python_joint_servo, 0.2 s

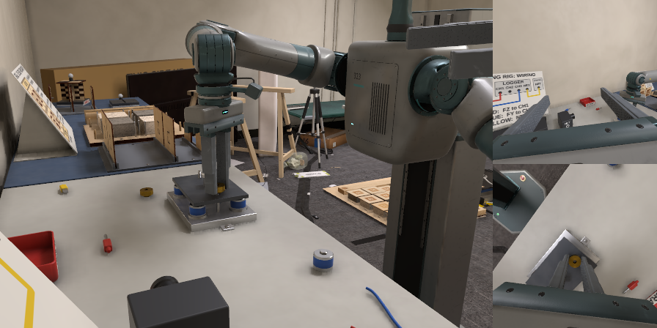R joints 104 -2 -96 77 -75 86 -46, 591 135 75, 0 0 -100, 83 56 0, 29. L joints 12 59 57 112 -80 78 -3, 483 569 352, 90 -42 -7, -41 -90 15, 128. Torso joints 556. Base. Camera 842 933 371, -35 -89 -29, -93 37 -1
right.servo_j([1.809, -0.040, -1.682, 1.341, -1.313, 1.508, -0.807])
right.gripper.move(0.029)
left.servo_j([0.204, 1.032, 0.986, 1.962, -1.395, 1.369, -0.058])
left.gripper.move(0.128)
torso.move(0.556)
base.move(0.000, 0.000, 0.000)

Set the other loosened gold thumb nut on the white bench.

right.servo_j([1.783, -0.036, -1.633, 1.341, -1.350, 1.547, -1.361])
right.gripper.move(0.020)
left.servo_j([0.204, 1.030, 0.989, 1.964, -1.395, 1.370, -0.057])
